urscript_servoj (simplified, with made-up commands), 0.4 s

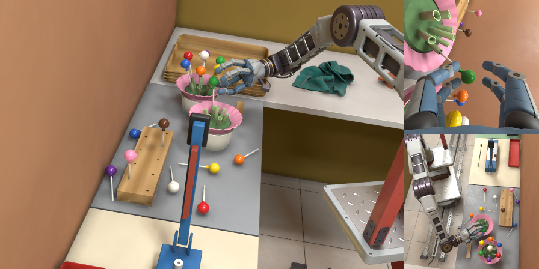R joints -5 79 58 78 89 -156, 845 298 194, -22 96 -16, -35 8 93, 41, tips 18 -29 146, 18 28 146, -18 29 147, -18 -29 146. Torso joints 554. Base. Camera -430 751 896, 79 -26 -56, -23 -97 11
servoj([-0.0791, 1.3707, 1.0098, 1.3584, 1.5517, -2.7179])
rq_move(173)
set_thumb([0.018, -0.029, 0.146])
set_index([0.018, 0.028, 0.146])
set_middle([-0.018, 0.029, 0.147])
set_ring([-0.018, -0.029, 0.146])
set_torso([0.554])
set_base([0.000, 0.000, 0.0000])

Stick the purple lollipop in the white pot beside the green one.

servoj([-0.1399, 1.1759, 1.1043, 1.1862, 1.4445, -2.5786])
rq_move(172)
set_thumb([0.018, -0.028, 0.147])
set_base([0.000, 0.000, -0.0002])
